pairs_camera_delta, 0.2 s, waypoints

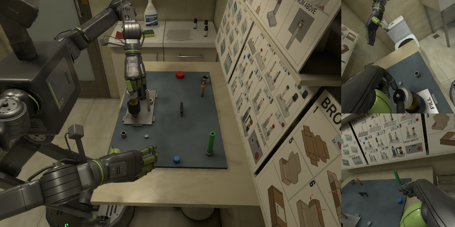R -105 102 626, 1 -12 99, 100 2 -1, 96, tips 15 -12 123, 21 106 124, 4 106 125, -13 107 122, -28 104 102. L -151 -87 873, -3 75 66, -14 -66 74, 15, tips 17 -26 107, 17 -66 108, 6 -45 65, -10 -42 57, -22 -41 52. Base. Camera 674, 0 -74 -67

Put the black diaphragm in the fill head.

R: position x=+0 y=+0 z=+0 thumb thumb_x=+0 thumb_y=+0 thumb_z=+0 | L: position x=+0 y=-6 z=-5 rotation rx=+0.1 ry=+0.3 rz=+0.3 grip=+11 thumb thumb_x=-1 thumb_y=+7 thumb_z=-1 index index_x=-1 index_y=-9 index_z=+0 middle middle_x=+0 middle_y=+1 middle_z=+3 ring ring_x=+0 ring_y=+0 ring_z=+2 little little_x=+0 little_y=+0 little_z=+3 | base forward=+0 left=+0 turn_left=+0.0
